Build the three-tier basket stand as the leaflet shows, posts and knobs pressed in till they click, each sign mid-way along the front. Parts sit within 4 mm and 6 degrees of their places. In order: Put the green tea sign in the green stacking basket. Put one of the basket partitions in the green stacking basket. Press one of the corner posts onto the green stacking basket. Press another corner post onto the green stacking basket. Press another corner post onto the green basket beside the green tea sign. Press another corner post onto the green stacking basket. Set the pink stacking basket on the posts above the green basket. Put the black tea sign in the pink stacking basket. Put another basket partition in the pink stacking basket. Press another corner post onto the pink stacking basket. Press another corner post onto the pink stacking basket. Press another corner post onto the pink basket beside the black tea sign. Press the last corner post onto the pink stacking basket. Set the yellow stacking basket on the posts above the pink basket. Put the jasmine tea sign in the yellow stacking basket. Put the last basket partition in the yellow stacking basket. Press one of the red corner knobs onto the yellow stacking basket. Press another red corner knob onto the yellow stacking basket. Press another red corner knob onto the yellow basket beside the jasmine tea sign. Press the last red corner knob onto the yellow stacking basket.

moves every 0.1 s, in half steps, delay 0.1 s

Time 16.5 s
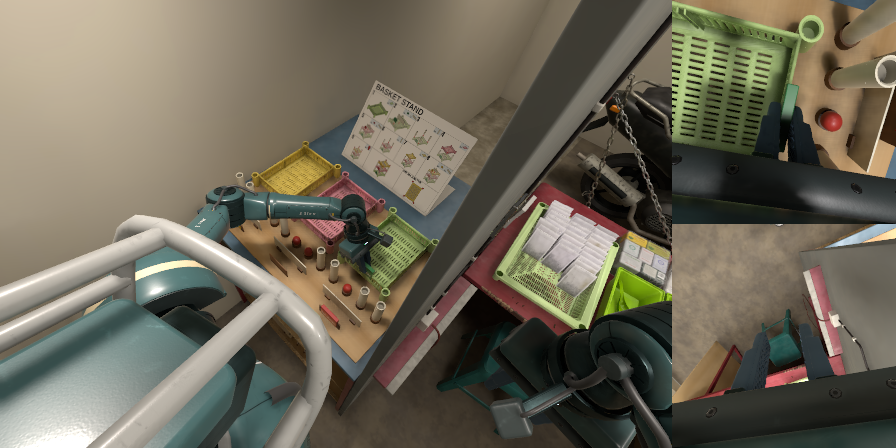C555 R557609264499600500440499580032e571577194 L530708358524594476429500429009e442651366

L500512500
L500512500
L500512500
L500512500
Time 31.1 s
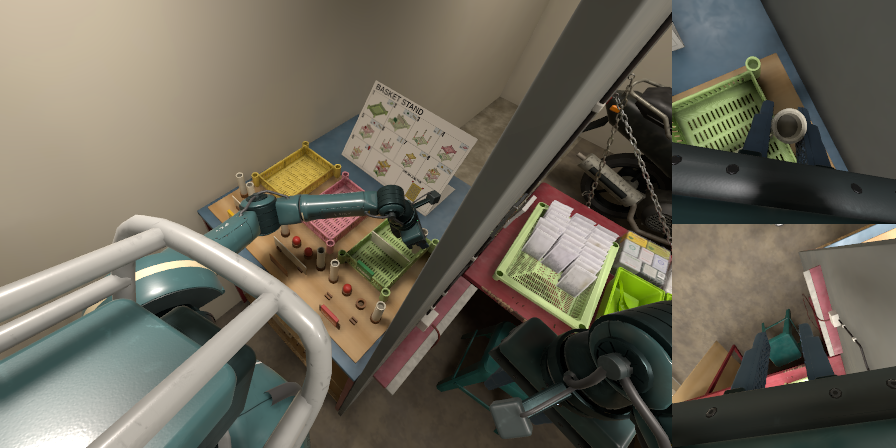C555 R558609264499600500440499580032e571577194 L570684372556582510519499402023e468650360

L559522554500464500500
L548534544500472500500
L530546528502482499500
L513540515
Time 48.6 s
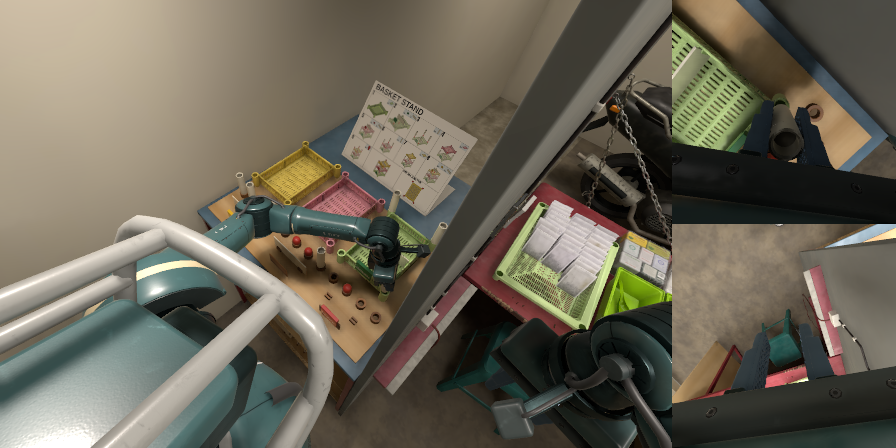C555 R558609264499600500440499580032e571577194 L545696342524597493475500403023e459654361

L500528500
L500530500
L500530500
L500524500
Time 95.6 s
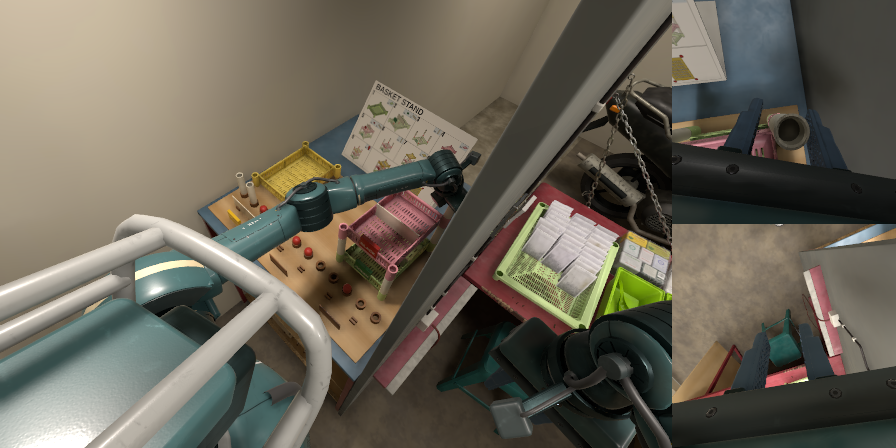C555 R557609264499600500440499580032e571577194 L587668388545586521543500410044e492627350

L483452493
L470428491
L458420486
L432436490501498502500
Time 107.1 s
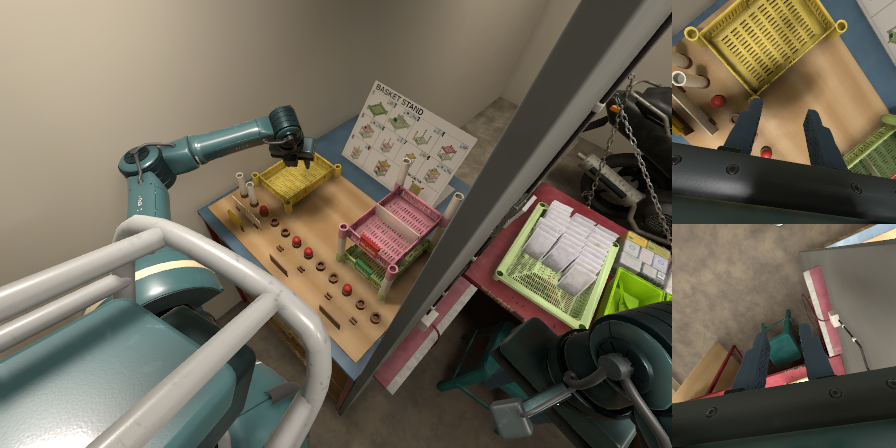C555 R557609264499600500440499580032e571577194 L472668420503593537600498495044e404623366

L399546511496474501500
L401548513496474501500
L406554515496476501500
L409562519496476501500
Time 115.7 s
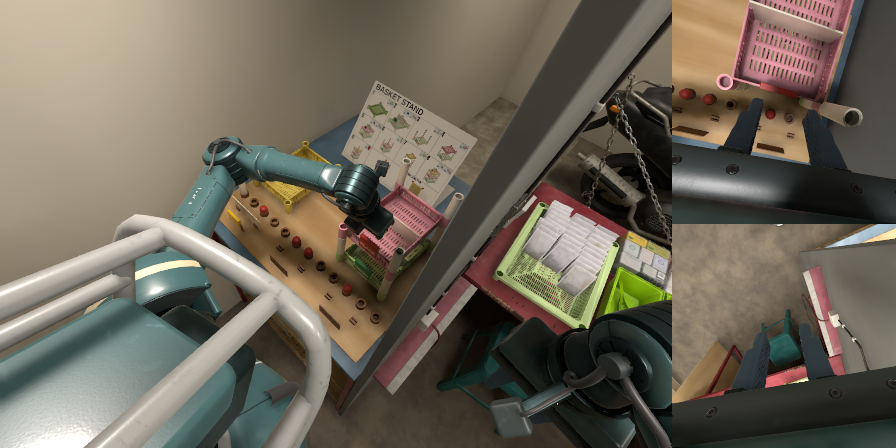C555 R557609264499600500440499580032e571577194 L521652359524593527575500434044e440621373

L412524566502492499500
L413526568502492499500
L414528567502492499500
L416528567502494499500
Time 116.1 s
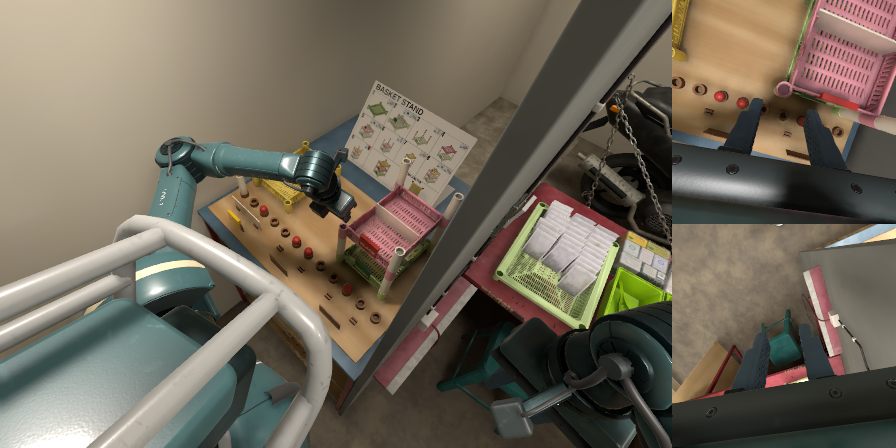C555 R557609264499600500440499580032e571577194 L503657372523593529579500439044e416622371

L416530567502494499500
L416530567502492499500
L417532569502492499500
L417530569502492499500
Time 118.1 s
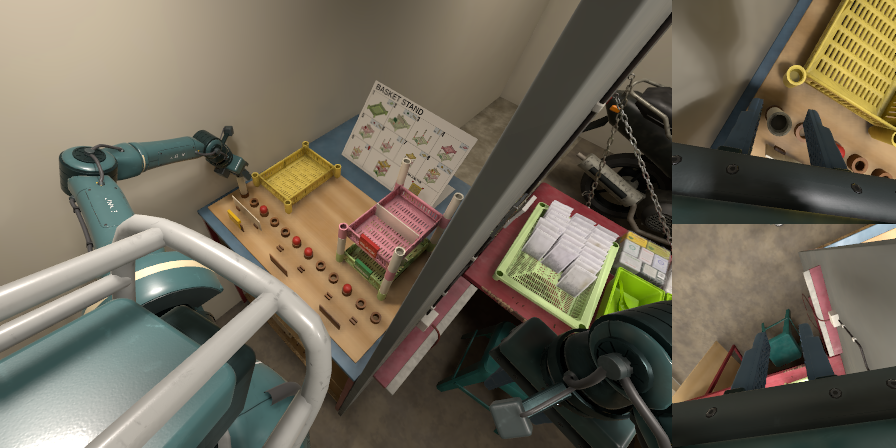C555 R558609264499600500440499580032e571577194 L427703438518591538591500458044e390618358

L500536500
L501514497
hold
hold
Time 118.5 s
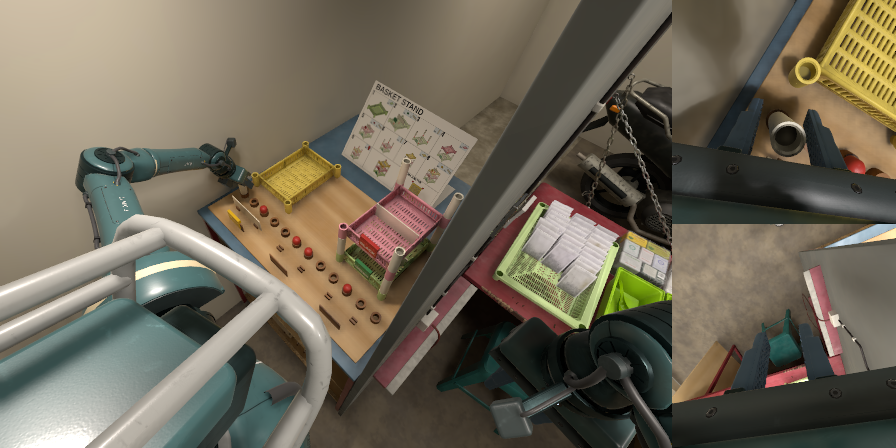C555 R558609264499600500440499580032e571577194 L427710437518590539591500458044e392619359

L500500500498500501460
L501500502498500501460
L503498501500500500461
hold
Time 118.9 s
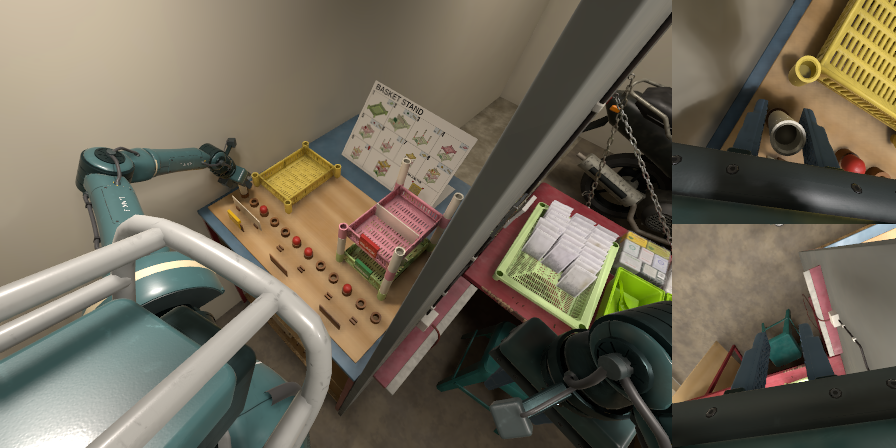C555 R558609264499600500440499580032e571577194 L427710438518591538591500458025e392619359

L502500499
hold
L502496499
L503474497
L507446489
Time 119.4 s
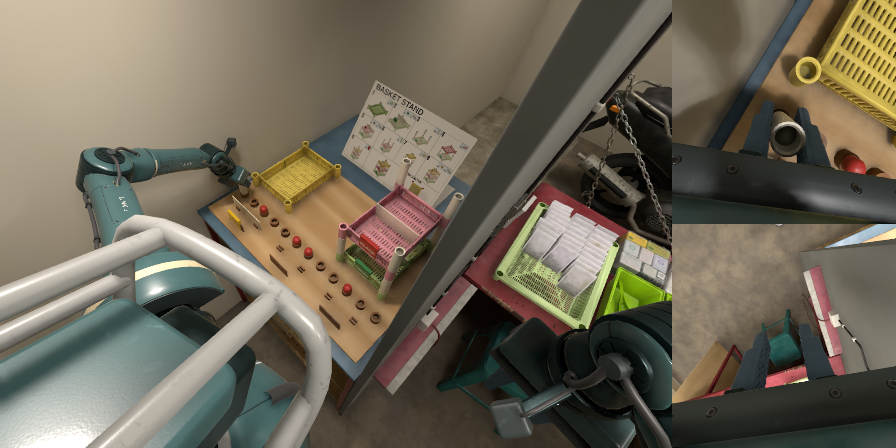C555 R557609264499600500440499580032e571577194 L427709438517591538591501458023e391618358

L523430467499504498500
L540430447500506500500e461480469
L555438436500508500500
L565442433500508500500
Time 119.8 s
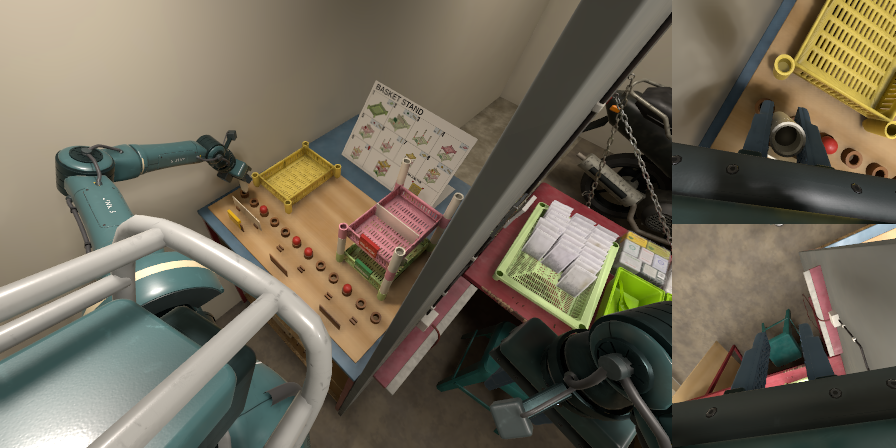C555 R558609264499600500440499580032e571577194 L434696430519590538590500456023e384614352

L568446432498510501500
L571448433498510501500
L574450434500510500500
L574452434500510500500
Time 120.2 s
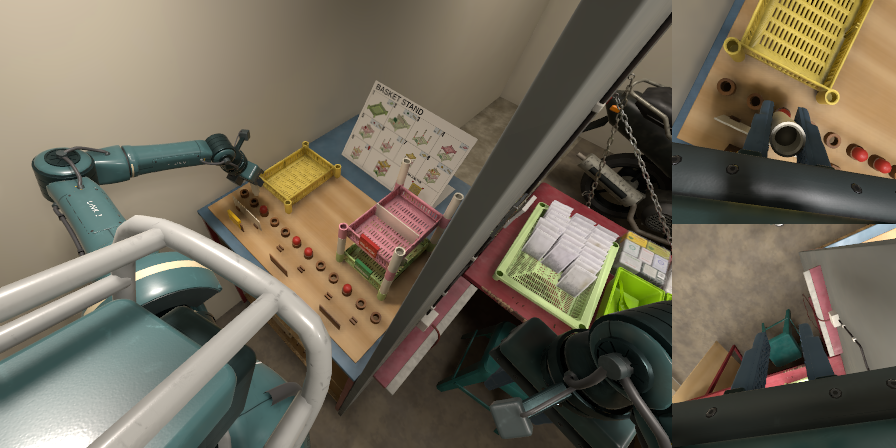C555 R558609264499600500440499580032e571577194 L448684417521591537587500450023e382612350

L574454434500510500500
L574454434500510500500
L575454434500510500500
L575454434498510501500
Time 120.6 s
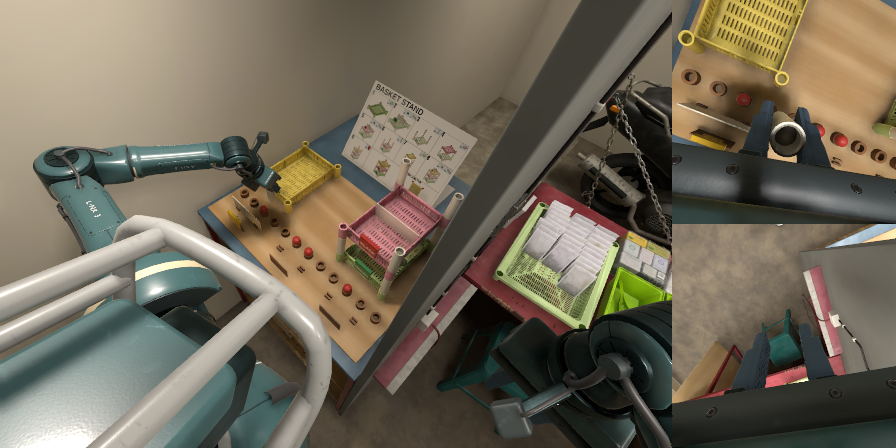C555 R557609264499600500440499580032e571577194 L464675403524590536583500444023e385613353

L575456434498510501500
L575458434500510500500
L578460435500510500500
L579460437500510500500
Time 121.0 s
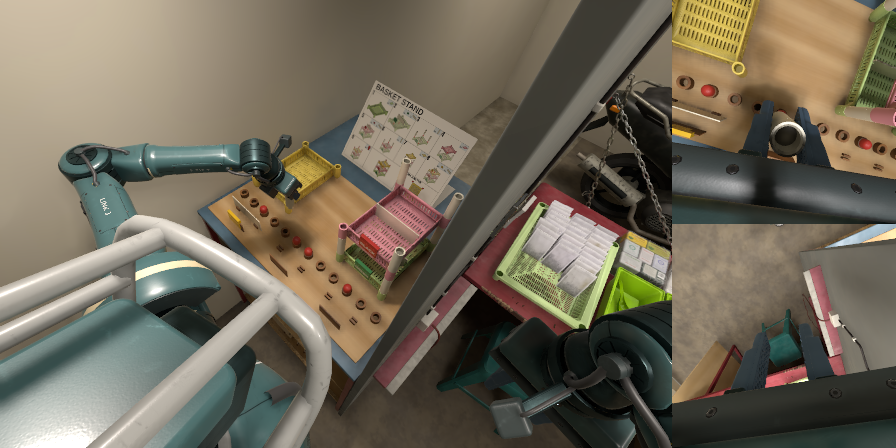C555 R557609264499600500440499580032e571577194 L480665390526591534579500438023e394617360

L582464436500510500500e578518546
L583468438500510500500e587512543
L584478442500510500500
L580490449500510500500
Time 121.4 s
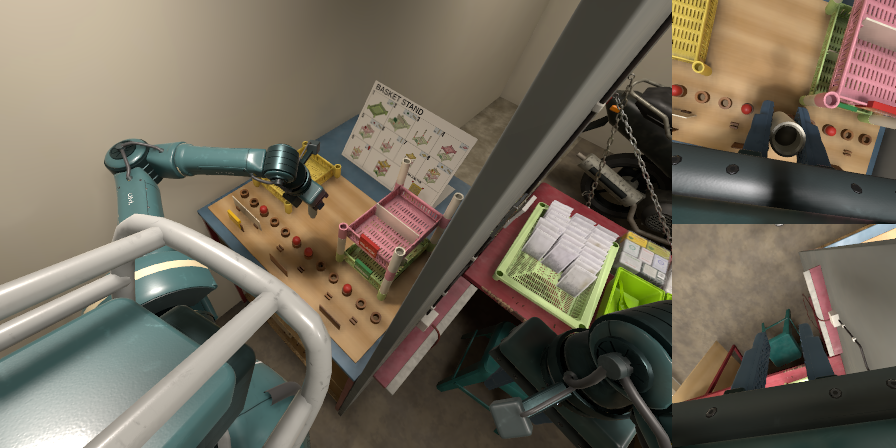C555 R557609264499600500440499580032e571577194 L498658377528591532574500433023e411620369

L566510469
L544526488499504498500
L522524497
hold
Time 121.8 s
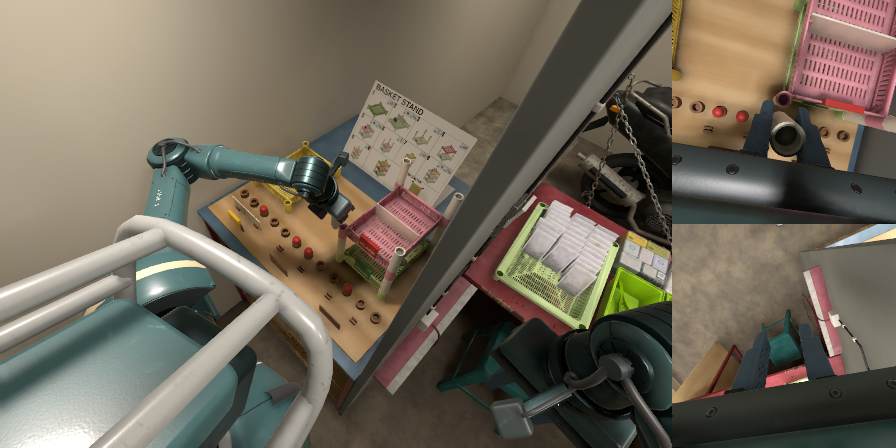C555 R558609264499600500440499580032e571577194 L510661371529591530571500430023e422623372

L500500500500500500500
hold
L501500502
L512502513
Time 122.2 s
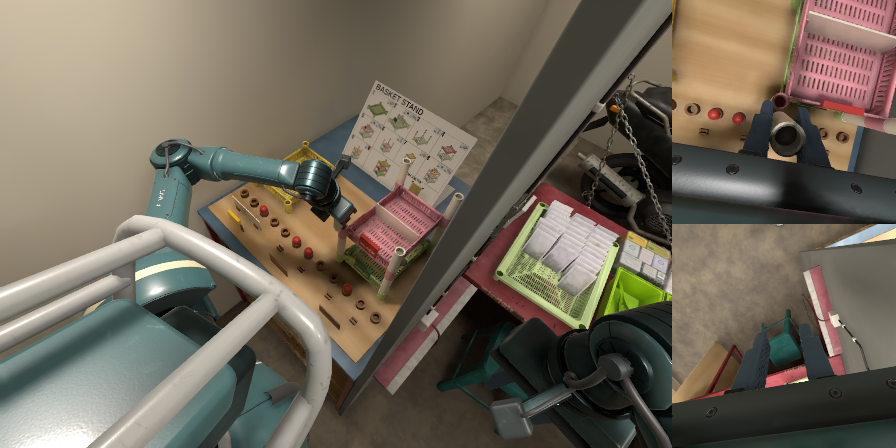C555 R558609264499600500440499580032e571577194 L510661372530591530571500430023e422623372

L522504524
L521506525
L513510515
L506516506500500500500
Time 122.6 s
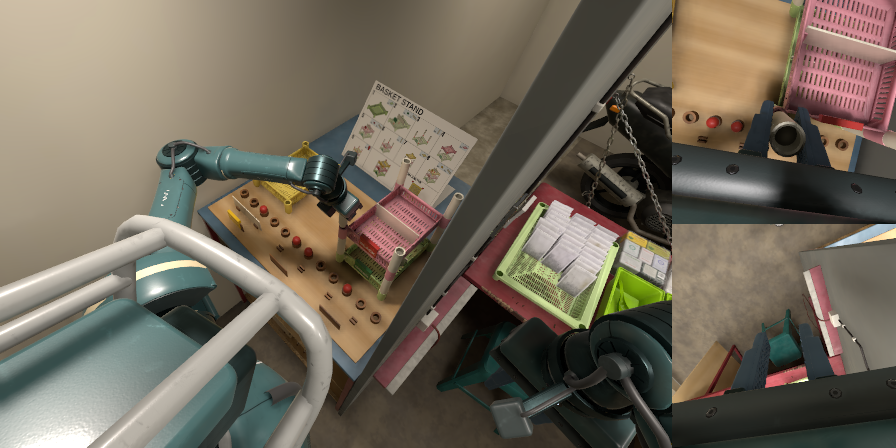C555 R558609264499600500440499580032e571577194 L514663376529591530571500430023e425624372

L501522502
L500528500
L500530500
L500528500
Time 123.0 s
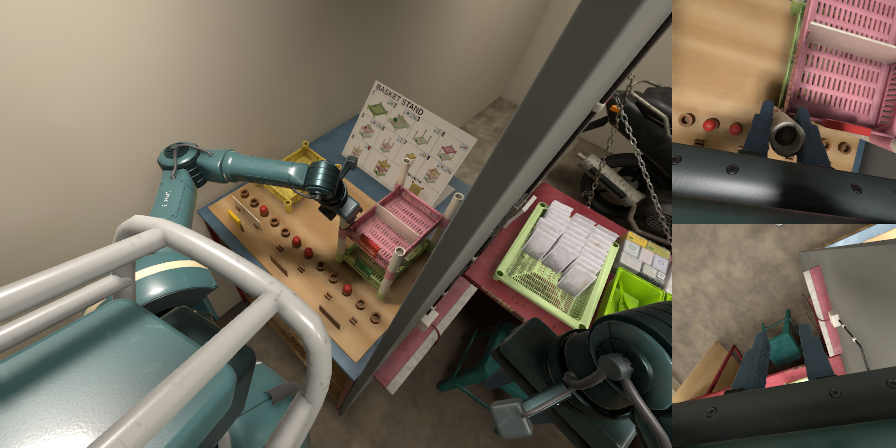C555 R557609264499600500440499580032e571577194 L514667376530591530571500430023e425625372

L500528500
hold
hold
L498516501
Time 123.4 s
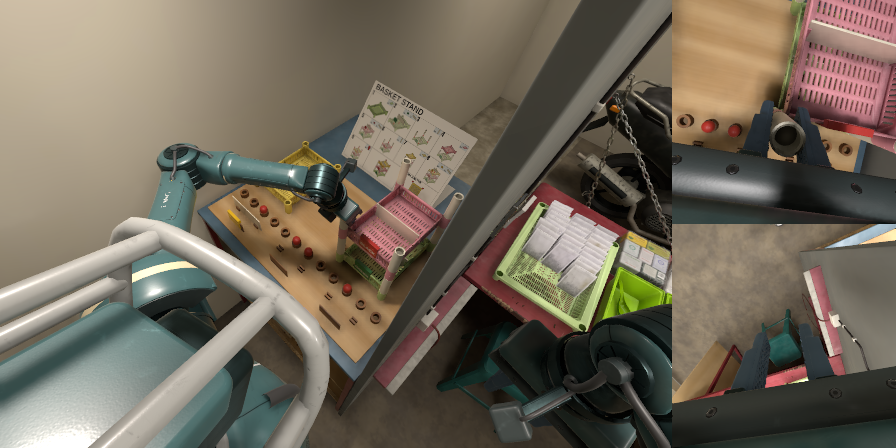C555 R557609264499600500440499580032e571577194 L514668376530590531571500430023e425626372

L498506501
L500504500
L500504500
hold
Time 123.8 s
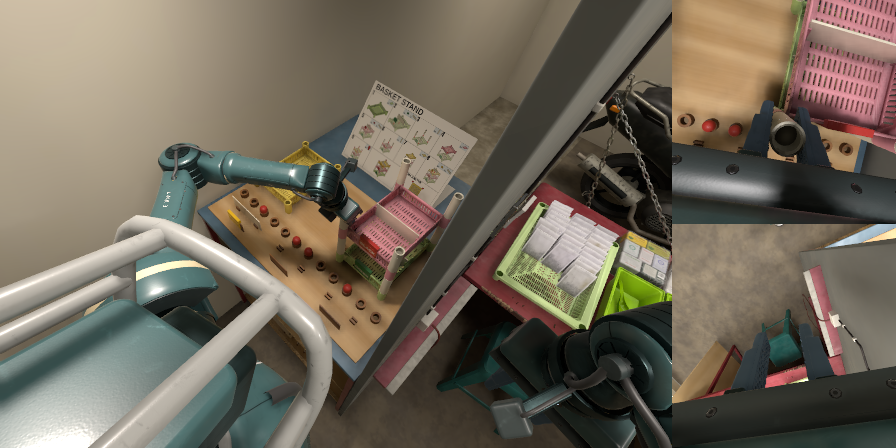C555 R558609264499600500440499580032e571577194 L514668376529591530571501430023e425626372

hold
L500500500500500500500
hold
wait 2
L500500500500500500521
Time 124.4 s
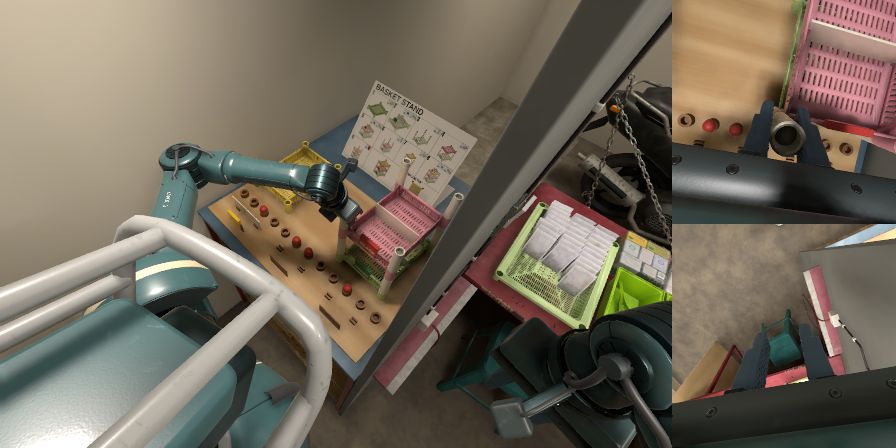C555 R558609264499600500440499580032e571577194 L514668376529591531571501430023e425626372

hold
hold
hold
L500498500
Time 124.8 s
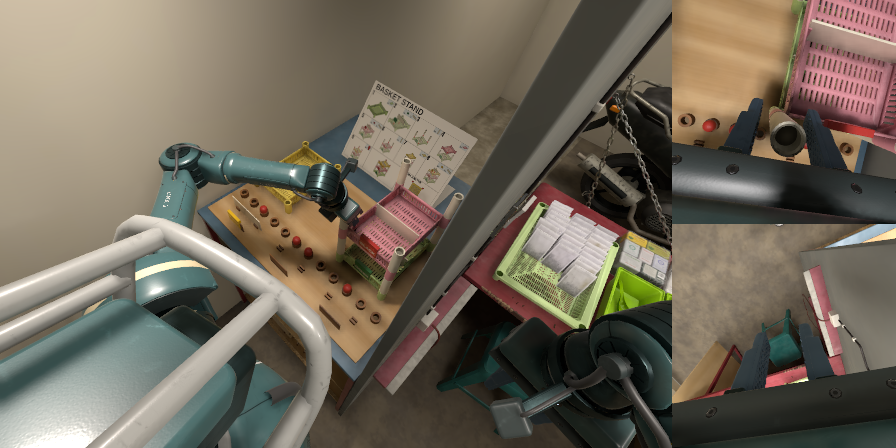C555 R557609264499600500440499580032e571577194 L514668376529591531571501430044e425626372

L500480500
L498456501
L497430505
L495416512
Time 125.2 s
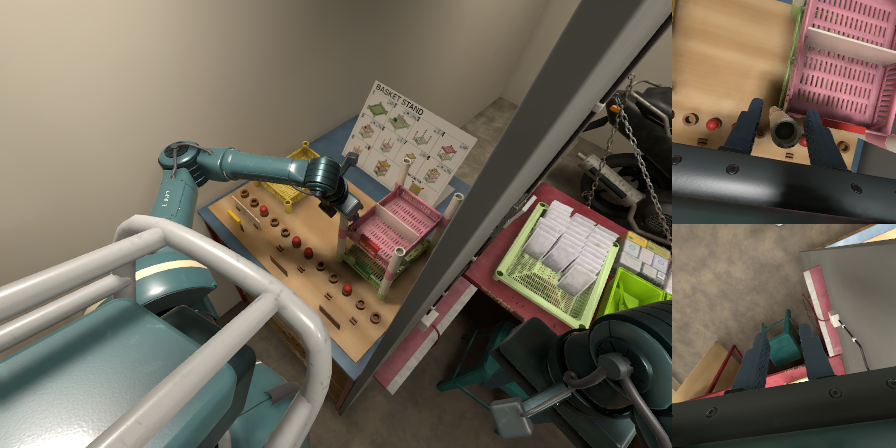C555 R557609264499600500440499580032e571577194 L514659376529591531571501430044e425623372

L488440540
L479484572
L475524592
L474542595500498500500
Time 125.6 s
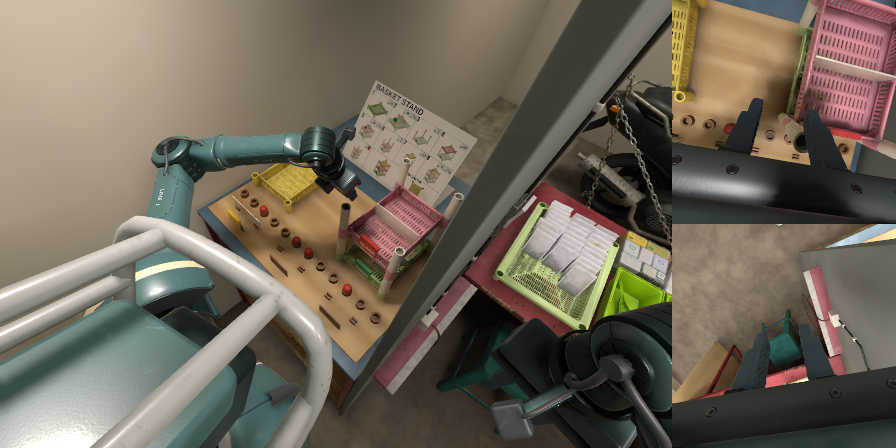C555 R557609264499600500440499580032e571577194 L510654389529591530571500430044e421622372

L474552590
L475556586
L475558586
L475560586499498498500
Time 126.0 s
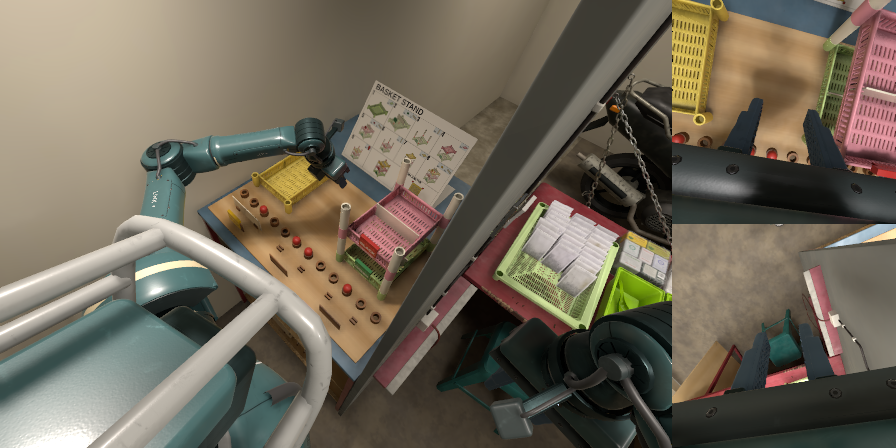C555 R557609264499600500440499580032e571577194 L504665407529591530572501430044e417624371

L476560583
L476562581
L478562581
L478566581
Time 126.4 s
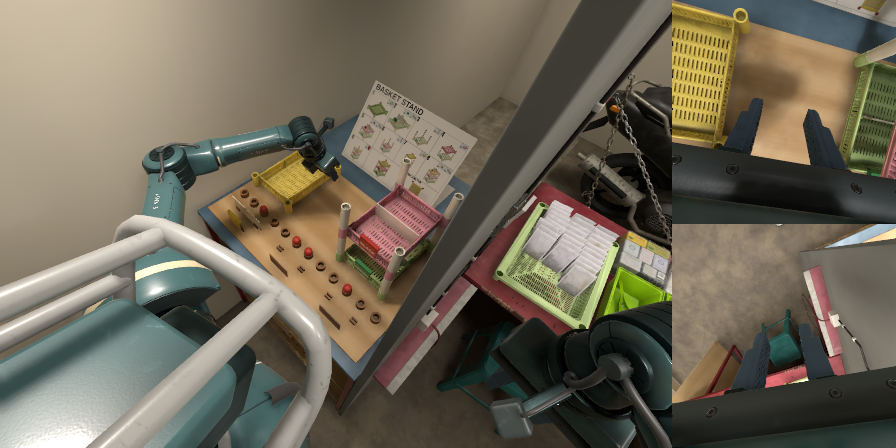C555 R557609264499600500440499580032e571577194 L498678424529591530572500431044e418627371

L479566580500498500500e528514503
L479568578
L481568573
L483572566
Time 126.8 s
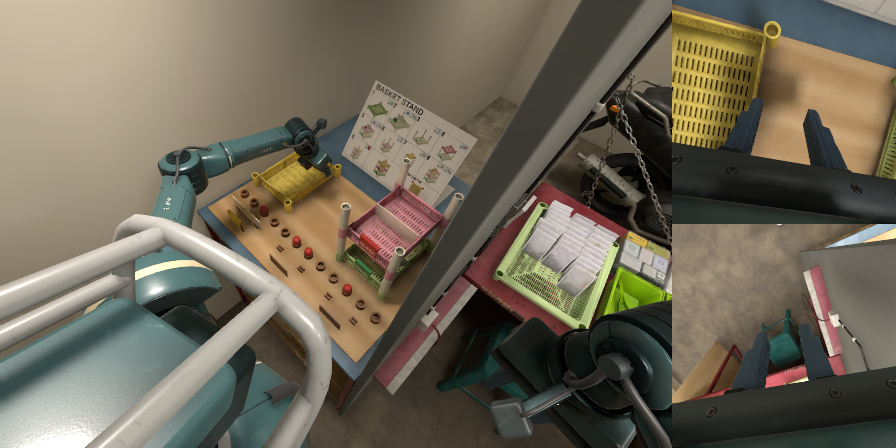C555 R557609264499600500440499580032e571577194 L493692440528591530573500431044e425631371

L488566548
L495556529
L499536511502498499500
L501514504
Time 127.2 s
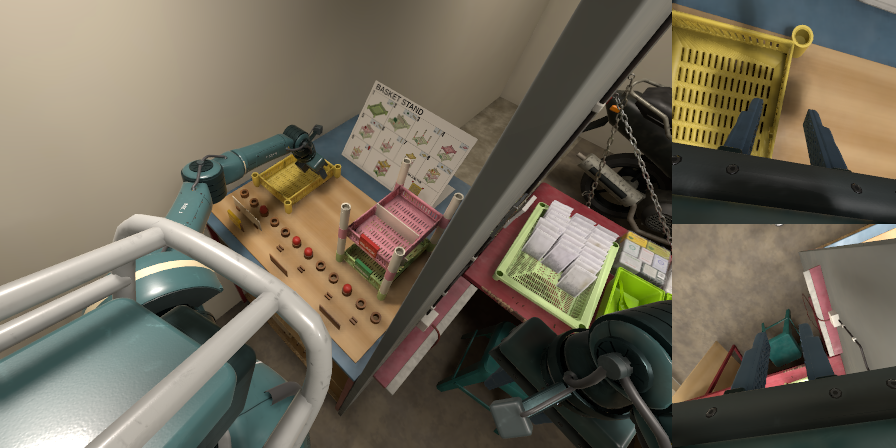C555 R558609264499600500440499580032e571577194 L491703447528591530573500432044e433637371

hold
hold
hold
hold
L500524500
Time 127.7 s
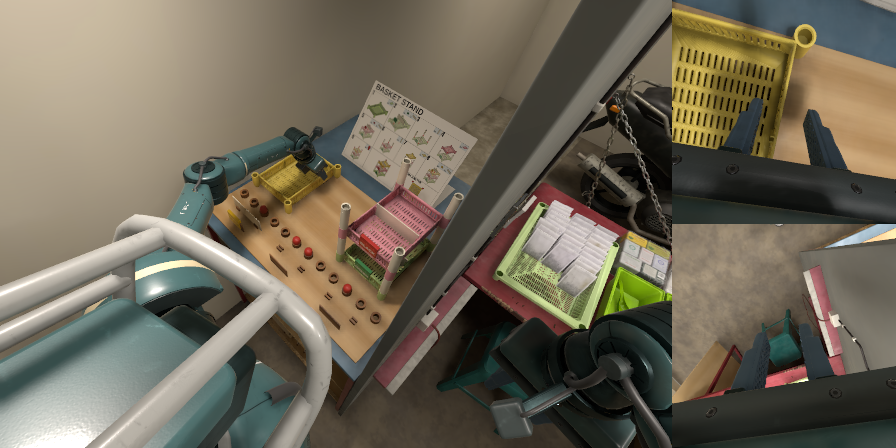C555 R558609264499600500440499580032e571577194 L491704447528591531573500432044e433637371

L501548502
L499560503501500502500
L499552504
L499532503
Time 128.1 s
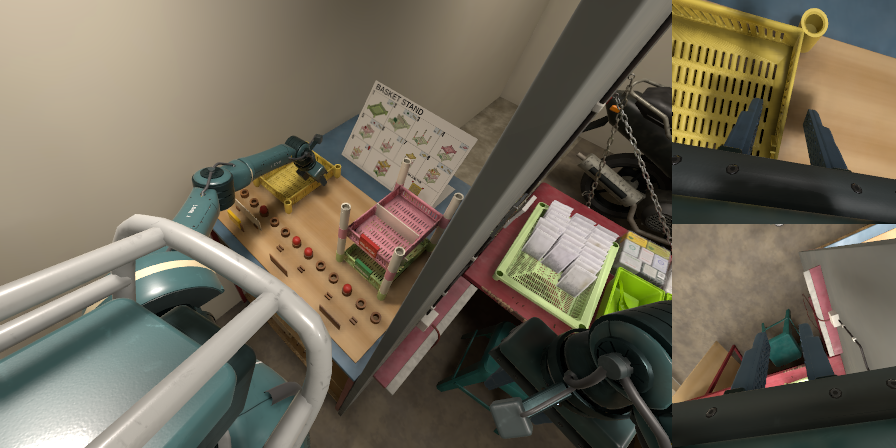C555 R558609264499600500440499580032e571577194 L491714448528591531573501432044e438641370

L500512500
hold
hold
L500500500500500500460
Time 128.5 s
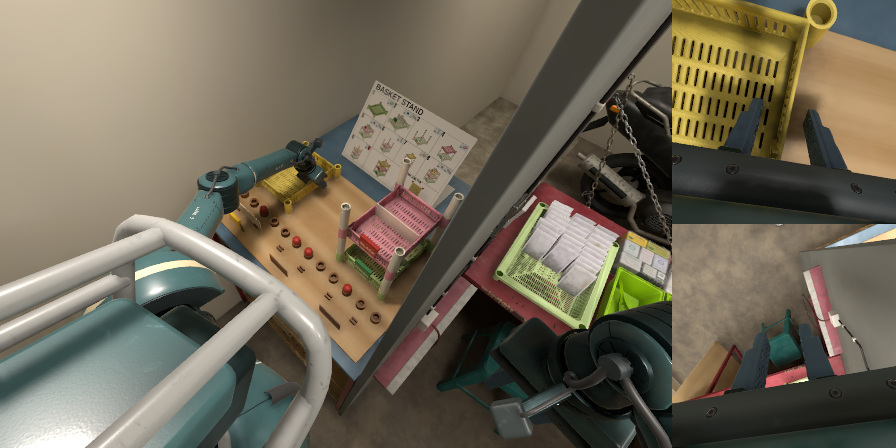C555 R557609264499600500440499580032e571577194 L491715448528591531573501432044e439642370

L500500500500500500460
L500500500500500500461
hold
hold
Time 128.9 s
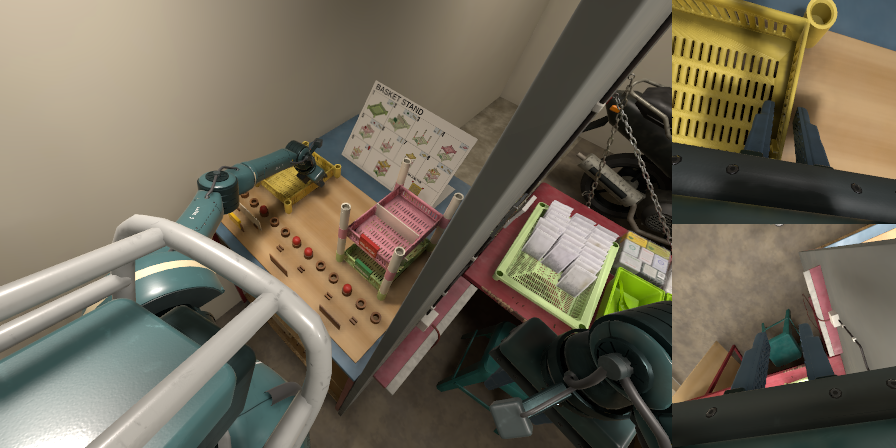C555 R557609264499600500440499580032e571577194 L491715448527591531573501432012e439642370

hold
hold
hold
L500494500
L497470497
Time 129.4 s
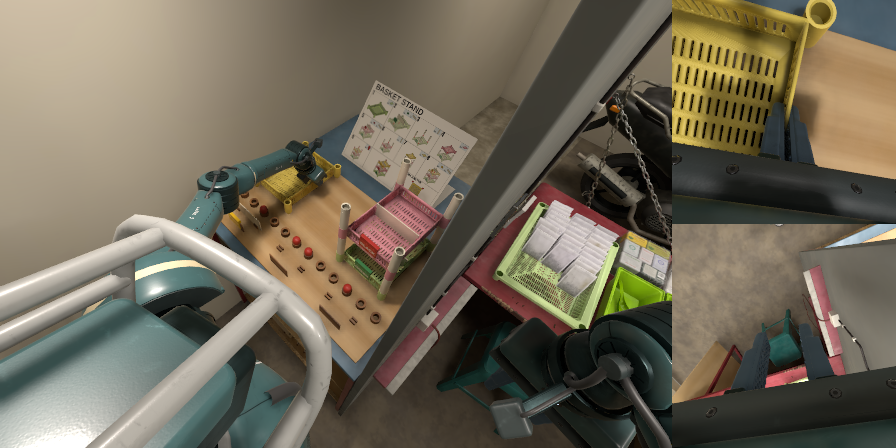C555 R557609264499600500440499580032e571577194 L491715448527591531573502432002e439642370

L493440492
L487414479501502502500
L485400465
L489396453
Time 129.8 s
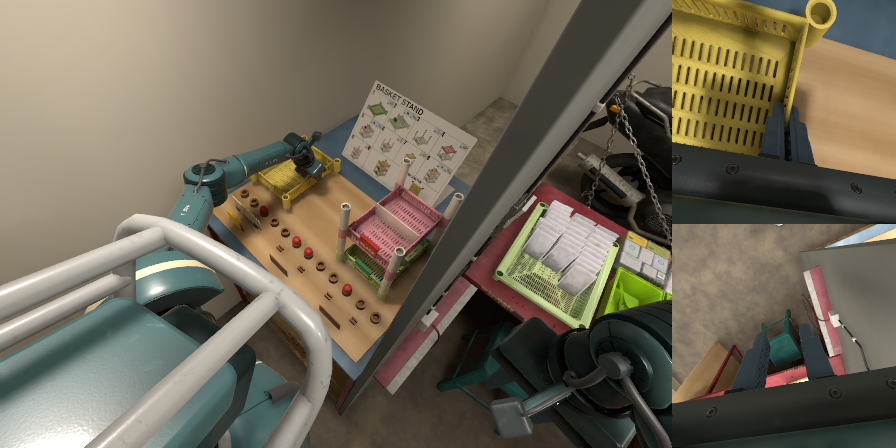C555 R558609264499600500440499580032e571577194 L490702445527591531573502432002e426634371

L498396448
L511398444
L523402442500502500500
L537408440
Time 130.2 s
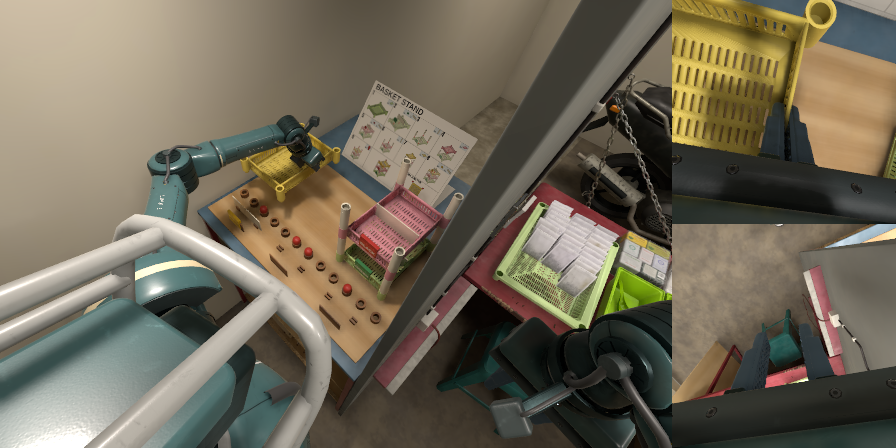C555 R557609264499600500440499580032e571577194 L490681434528591531573501432002e416626370

L548414439
L559420435
L565426435500502500500
L572432435
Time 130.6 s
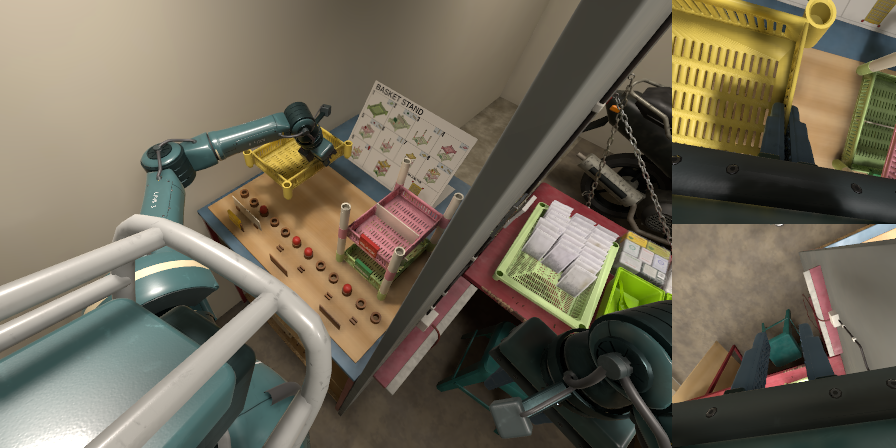C555 R557609264499600500440499580032e571577194 L501664421528591531573501431002e420624371

L576440436500502500500e561484512
L581446438
L583450438500502500500
L585452439
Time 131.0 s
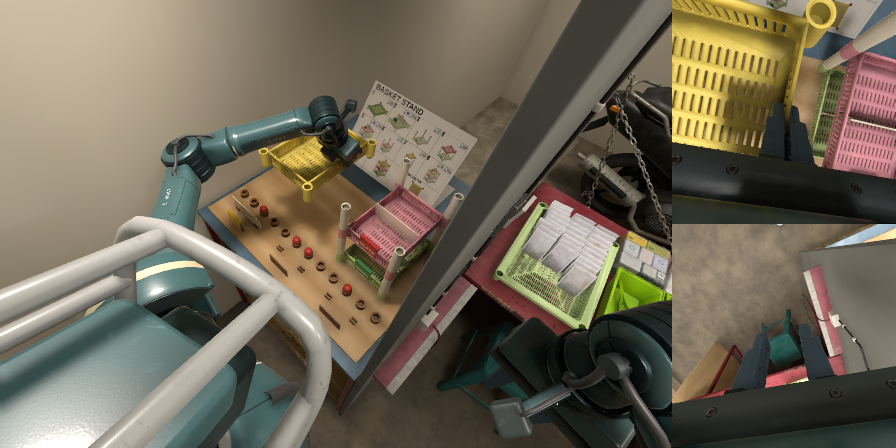C555 R558609264499600500440499580032e571577194 L517652409529591531572501431002e434621373

L587456438500502500500
L590458440
L590460440500502500500
L592464441
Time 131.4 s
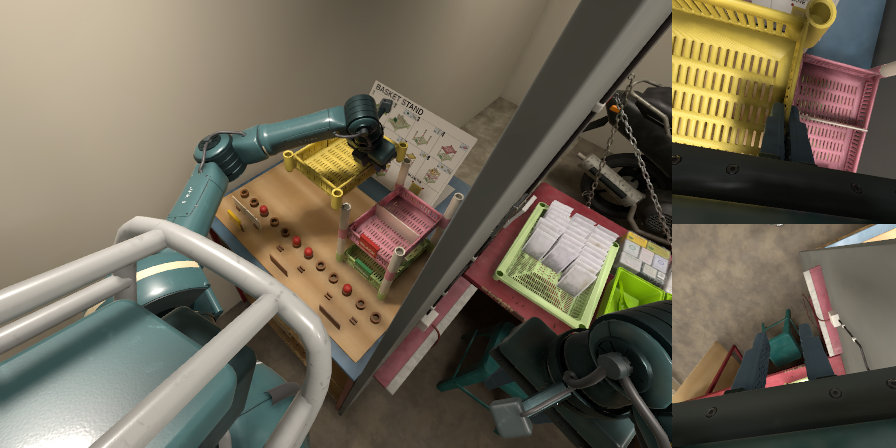C555 R558609264499600500440499580032e571577194 L536643396529591530572500430002e452617372

L593472443
L597486448500502500500
L592502458
L566524477
